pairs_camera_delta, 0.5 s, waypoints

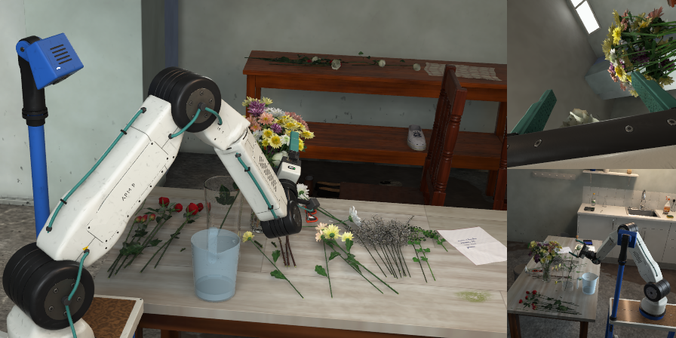R 83 -42 1959, 9 -71 69, -29 65 70, 108. Camera 1000, 3 -93 -37

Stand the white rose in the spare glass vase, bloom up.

position x=-6 y=+29 z=-21 rotation rx=+0.0 ry=+0.0 rz=+0.1
